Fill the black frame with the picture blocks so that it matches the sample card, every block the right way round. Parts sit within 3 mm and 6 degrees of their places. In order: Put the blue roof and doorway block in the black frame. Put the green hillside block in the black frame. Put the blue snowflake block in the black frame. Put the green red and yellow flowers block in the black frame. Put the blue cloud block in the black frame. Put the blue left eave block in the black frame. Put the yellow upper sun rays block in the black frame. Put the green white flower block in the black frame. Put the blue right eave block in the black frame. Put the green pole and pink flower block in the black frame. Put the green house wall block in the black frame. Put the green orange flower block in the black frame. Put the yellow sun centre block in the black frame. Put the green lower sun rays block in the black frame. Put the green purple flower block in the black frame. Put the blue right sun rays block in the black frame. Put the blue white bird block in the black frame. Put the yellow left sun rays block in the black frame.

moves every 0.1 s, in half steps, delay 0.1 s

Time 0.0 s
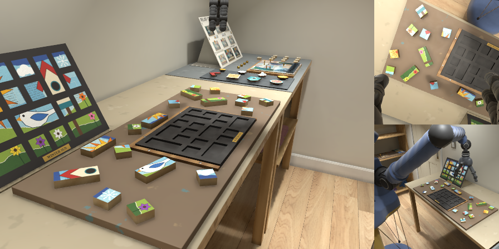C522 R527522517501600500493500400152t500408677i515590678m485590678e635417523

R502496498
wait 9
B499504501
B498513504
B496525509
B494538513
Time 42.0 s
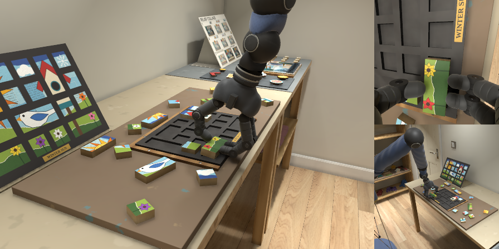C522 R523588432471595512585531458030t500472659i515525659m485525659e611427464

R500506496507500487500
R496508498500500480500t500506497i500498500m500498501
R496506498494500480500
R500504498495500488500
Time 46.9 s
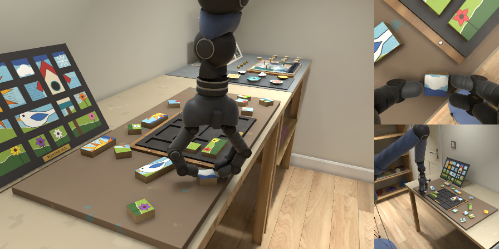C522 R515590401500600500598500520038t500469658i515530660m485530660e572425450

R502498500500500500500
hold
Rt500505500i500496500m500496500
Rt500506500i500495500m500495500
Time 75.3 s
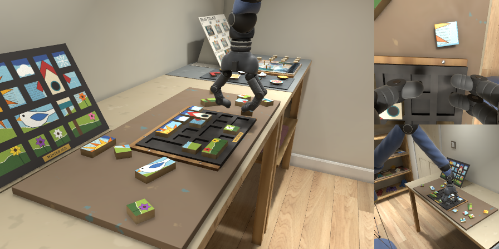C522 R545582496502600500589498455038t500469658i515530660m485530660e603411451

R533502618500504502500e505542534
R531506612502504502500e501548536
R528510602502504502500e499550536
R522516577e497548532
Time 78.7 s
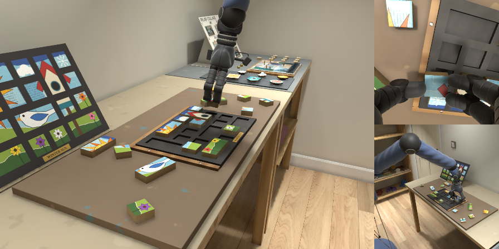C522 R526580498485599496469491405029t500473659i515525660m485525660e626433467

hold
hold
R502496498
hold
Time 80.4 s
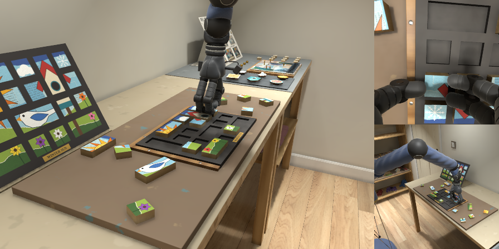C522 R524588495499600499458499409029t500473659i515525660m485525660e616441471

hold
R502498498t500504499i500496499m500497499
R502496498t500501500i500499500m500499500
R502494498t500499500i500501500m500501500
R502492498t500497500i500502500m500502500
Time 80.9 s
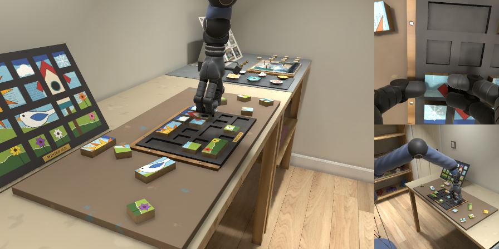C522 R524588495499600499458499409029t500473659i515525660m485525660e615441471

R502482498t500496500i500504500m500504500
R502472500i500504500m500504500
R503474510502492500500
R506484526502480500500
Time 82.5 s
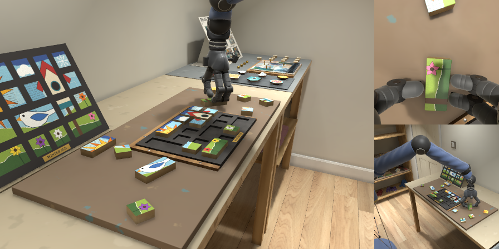C522 R530589530500600500537500407037t500469659i515529660m485529660e604439469

R502496498
hold
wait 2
R502498496t500507500i500495500m500495500
hold
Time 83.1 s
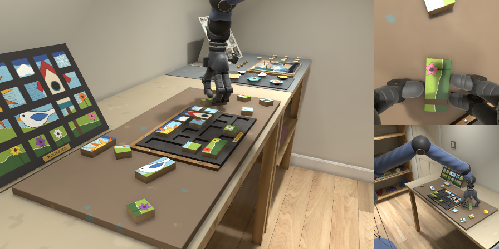C522 R530589530500600500537500407037t500469659i515529660m485529660e604439469

Ri500495500m500495500
Rt500500499i500499499m500499499
R502498498t500502498i500498499m500498499
R502496498m500498498
R502484498t500503498i500498499m500497499
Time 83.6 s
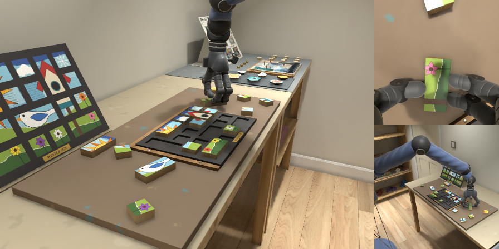C522 R530589530500600500537500407030t500473659i515526660m485526660e604439469

R504470496
R507464483500494498500i500498499
R511466465498486498500t500503499i500497499m500497499e493474485
R517470438496474498500t500504499
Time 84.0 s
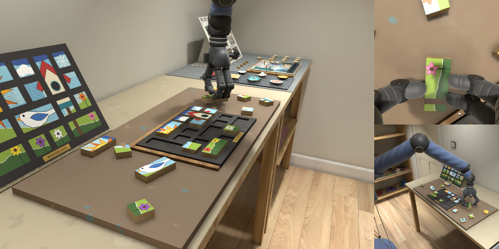C522 R531584526501600500541499409029t500474658i515526660m485525660e604433466

R527476414494464496500i500496499m500496499
R530482399494458496500t500505498
R534490393492454497500
R535494389490452497500
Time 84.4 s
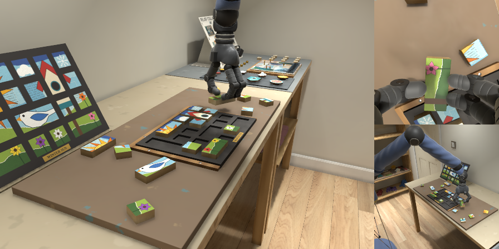C522 R537581506504600496566495425029t500474659i515525660m485525660e607422460

R534496391490454497500
R530496395490456497500
R529498403490460497500
R522498426492470499500e487484487
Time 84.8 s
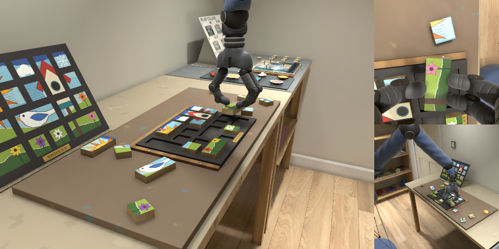C522 R543581485508599492586489450029t500474659i515525660m485525660e607414454

R514498453494480500500
R508498477
R505498492
hold
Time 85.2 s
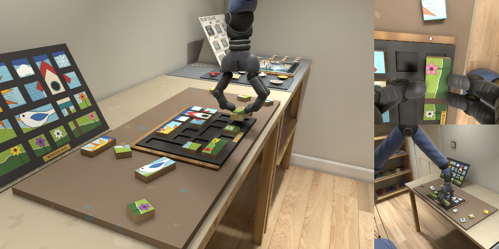C522 R545581478509599490590488459029t500474659i515525660m485525660e607412452

hold
R500510498498500496500
R500524498496500494500
R500526500496500494500
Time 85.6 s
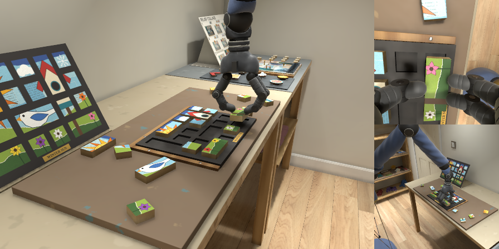C522 R544582478510599489590486459029t500474659i515525660m485525660e606412453

R500514504
R500504504
R502498500502500502500
R502500498508500499500
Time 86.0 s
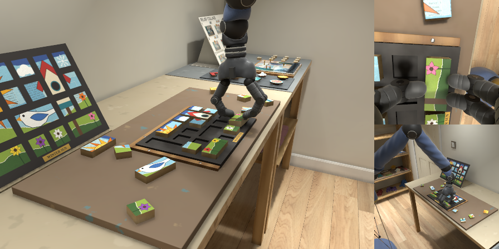C522 R544586479512599488590484459029t500474659i515525660m485525660e603416455

R502502496514500501500
R502506494515500509500
R506504494512500519500
R506500496507500515500
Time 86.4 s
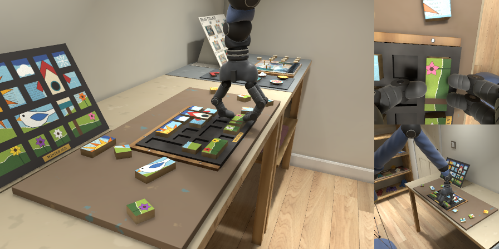C522 R544588479506600497590493458029t500474658i515526660m485526661e606415454

R504498498i500495498m500495498
hold
hold
Rt500503499i500496499m500496499
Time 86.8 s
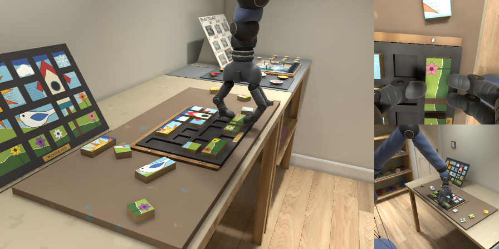C522 R544588479503600498591496458029t500474659i515526660m485526660e608414454

R502496498t500501500i500499500m500499500
R502494498t500499500i500501500m500501500
R502490498t500498500i500503500m500503500
R502480498t500496500i500504500m500504500
R504472502t500496500
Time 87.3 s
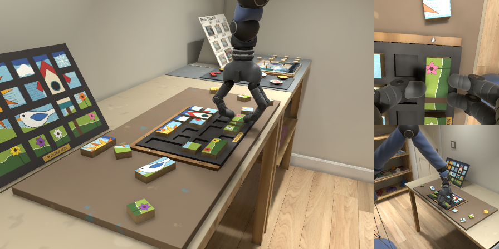C522 R544587479503600498591496458032t500473659i515527660m485527661e608414454

R511476513500504500500
R523486532500510500500
R539492561502520502500
R555494588502526502500
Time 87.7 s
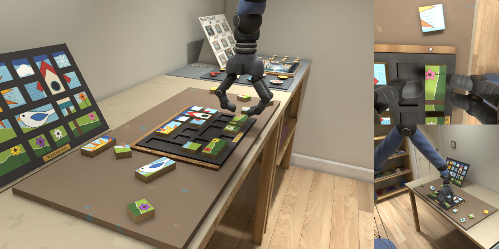C522 R549583486503600498587497451037t500469659i515529660m485529661e613412453

R566494603502530502500
R571496611502532502500
R571498615502534502500e524528520
R569500615504534500500e518532523
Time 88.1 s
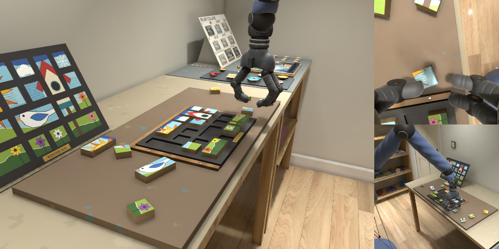C522 R561583506501600498576498435037t500469659i515529660m485529661e620414455

R567504609504532500500e518540529
R562510597502528502500e519544533
R550518574502522502500e510544529
R532520546504514500500e504538526
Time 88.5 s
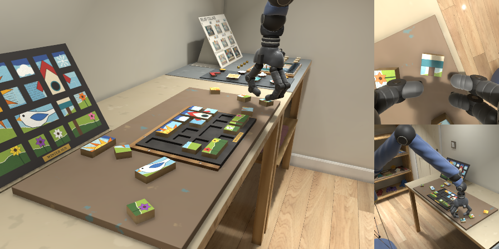C522 R575585528500600499559499419037t500469659i515529660m485529661e625420460

R514520519504506500500e498532520
R504516504502502500500
hold
hold
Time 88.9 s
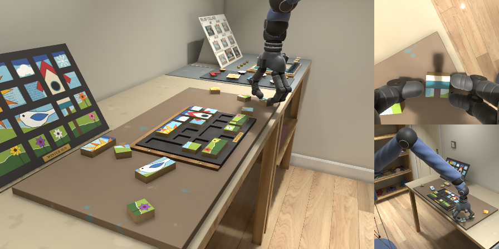C522 R578590532500600500556500417037t500469659i515529660m485529661e626425463

hold
R502498498
hold
hold
Rt500507500i500495500m500494500
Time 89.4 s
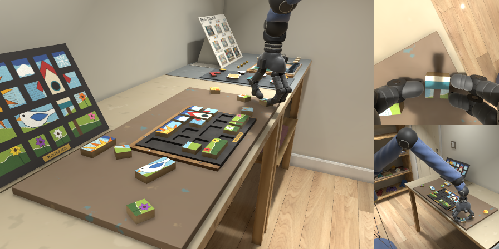C522 R578590532500600500556500417037t500469659i515529660m485529661e626425463

hold
Ri500495500
Rt500500499i500499499m500499499
Rt500502498i500498498m500497498
hold
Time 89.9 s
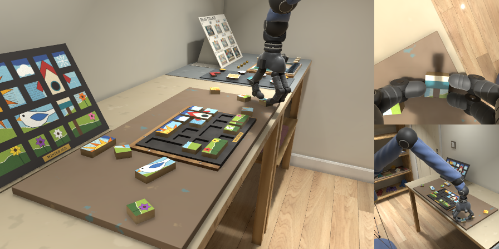C522 R578590532500600500556500417031t500473659i515526660m485526660e626425463

R502490498i500497499
R502476498
R492466495500496500500t500502499
R475462490502486500500t500503498m500497499
R458468479502468498500t500504498i500497499
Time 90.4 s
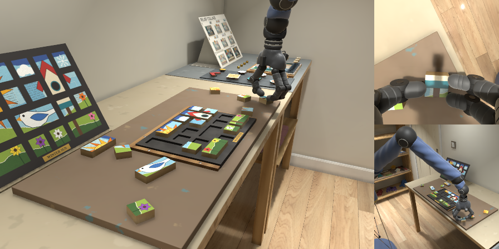C522 R577586532500600500557500418029t500473658i515525660m485525660e626423461

R441474463502448496500m500496499
R433482445500434494500t500505499i500496499
R437486433500426494500
R448492426500422494500t500505498
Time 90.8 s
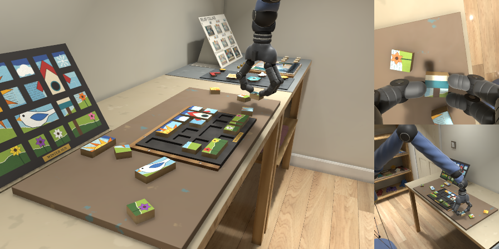C522 R565581525503600501581498441029t500473658i515525660m485525660e615417457

R460496419497422492500
R463496419497424492500
R460496421495422492500
R454498421493422492500
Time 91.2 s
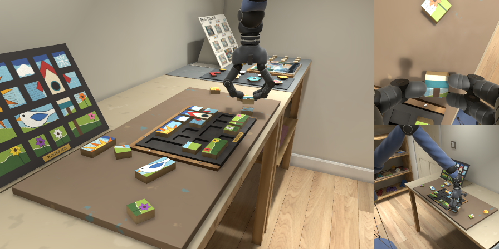C522 R554580507508600504600492501029t500474659i515525660m485525660e596408446

R448498426493422492500
R442498428493424492500e453504486
R442498428491424493500e483518509
R445498432491426493500e498526524
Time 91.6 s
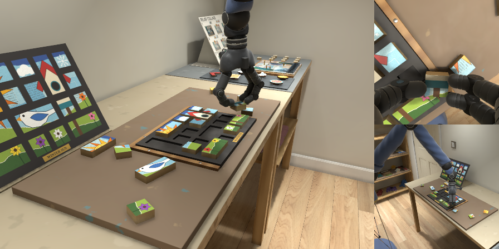C522 R544580494512599505586487549029t500474659i515525660m485525660e586406441

R447496434491428493500e494530527
R456498445491442493500e479524514
R469498460494460494500i500495498e474518506
R482498477498476496500e487518509
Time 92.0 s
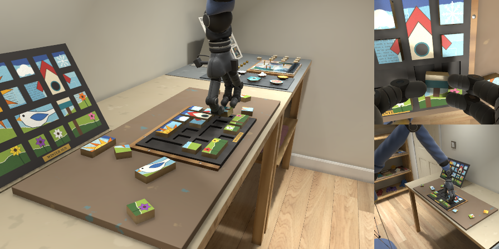C522 R531581480516599506547487587029t500474659i515525660m485525660e583409443

hold
R502498498
hold
hold
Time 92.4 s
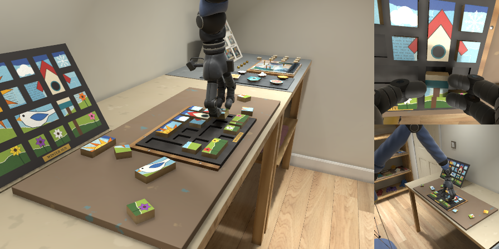C522 R530581478517598506541487590029t500474659i515525660m485525660e583410444

R502510498502500498500
R502522500504498498500
R502522500504498498500
R500512498
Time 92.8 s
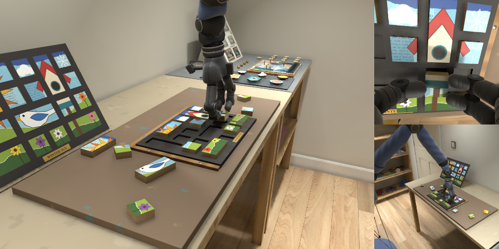C522 R530584478518598508540486590029t500474659i515525660m485525660e581412444

R498502496
R500498496502500502500
R504498496505500514500
R508500495506500526500
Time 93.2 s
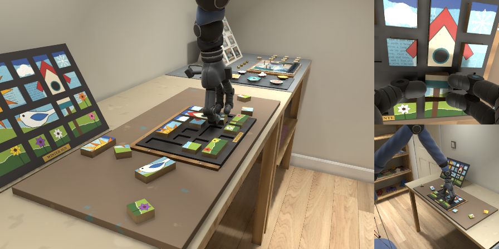C522 R529586478517598509540484590029t500474659i515525660m485525660e582413445

R510502499494502525500
R506504502483502515500
R502504502487500509500
hold
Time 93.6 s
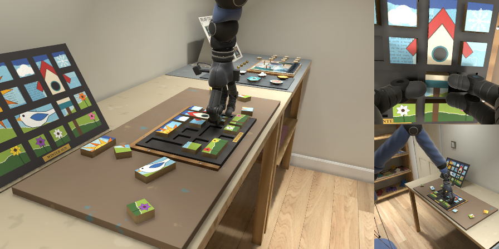C522 R530587478504600505542494590029t500474659i515525660m485525660e593414450

R502496496498500500500
hold
hold
R502496498
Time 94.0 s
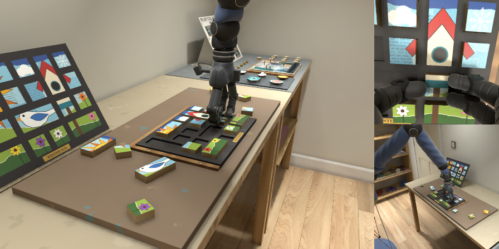C522 R530587478502600503542497591029t500474659i515525660m485525660e595414451

Rt500503499i500497498m500498499
Rt500501500i500499500m500499500
R502494500t500499500i500501500m500501500
R502492500t500497500i500503500m500503500
R502486498t500495500i500505500m500505500
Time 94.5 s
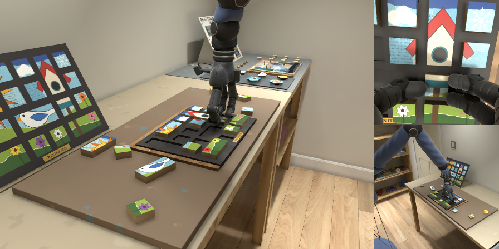C522 R530587478502600502542497591029t500474659i515525660m485525661e595414451

R502478498i500503500m500504500
R504474504i500502500
R512480519500502500500
R521488540500508500500
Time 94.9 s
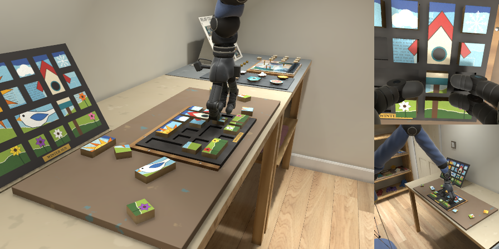C522 R530584479502600503542497591038t500469659i515529660m485530661e597412450

R532492570500512502500
R541494593500516502500
R549494607500518502500
R551496610500520502500
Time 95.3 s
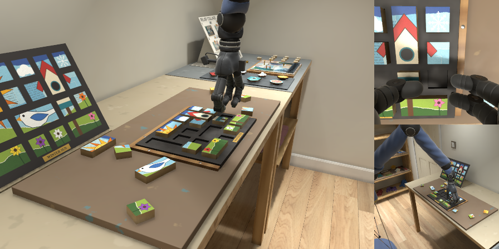C522 R538582495502600502551498586038t500469659i515530660m485530661e603414453

R553496614500520502500
R551496612500520500500
R551500612500518500500
R551502610500518502500
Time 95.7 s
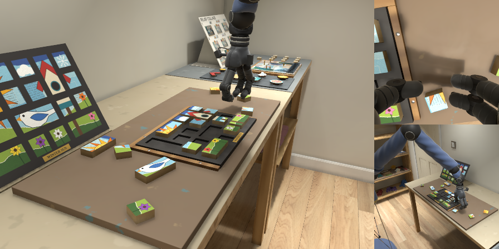C522 R548582519501600500563499578038t500469659i515530660m485530661e608420458

R548508605500518502500
R543512591502516500500
R531520564502512500500
R519520537
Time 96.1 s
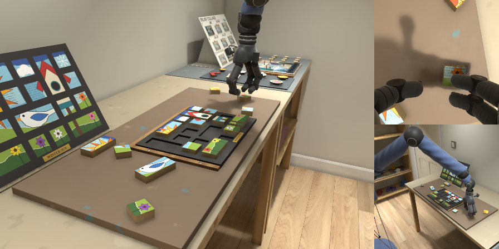C522 R558585540500600499572500570038t500469659i515530660m485530661e610429464

R509520513502502500500
R504514502
hold
hold
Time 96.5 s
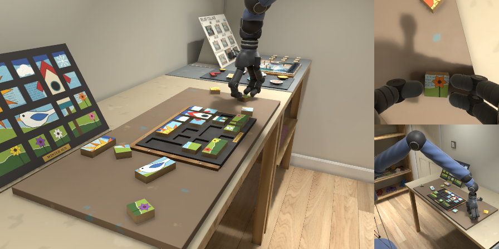C522 R559590543500600500573500568038t500469659i515530660m485530661e609432466

hold
Rt500507500i500495500m500494500
hold
Ri500495500
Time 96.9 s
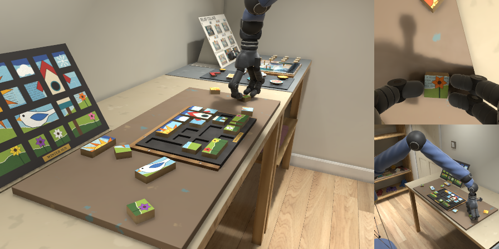C522 R559590543500600500573500568032t500473659i515527660m485527661e609432466

Rt500499499i500499499m500499499
Rt500501498i500498499m500498498
Rt500502498m500497498
R502492498i500498499
R502478498
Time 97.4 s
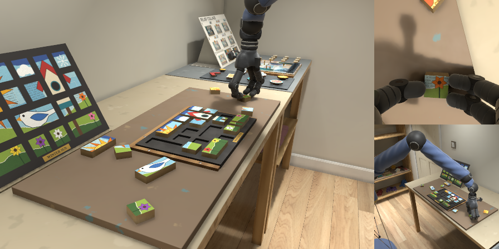C522 R559590543500600500573500568031t500473658i515526660m485526660e609432466

R499468492i500498499
R492462479498496500500t500503499i500498499
R483464457496492500500i500497499m500497499
R470472428494486498500
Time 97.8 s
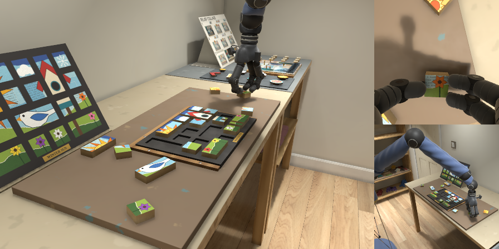C522 R558584541500600499572500570029t500473658i515525659m485525660e610428463

R460478405492480497500t500504498i500496499m500496499
R453484391490478497500
R451490386490478497500t500505498
R453494385488476499500
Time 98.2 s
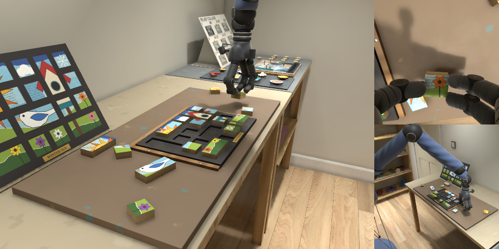C522 R549580521503600494561503579029t500473658i515525660m485525660e606420458

R455496389488478499500e475496494
R455498391488478499500e476502496
R460498405490482499500
R473498432492486501500
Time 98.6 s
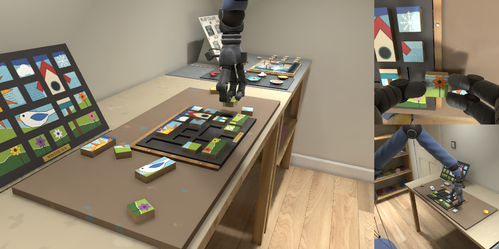C522 R539580498505599487548509587029t500473658i515525660m485525660e601416454

R485498459494492500500
R495498482
hold
hold
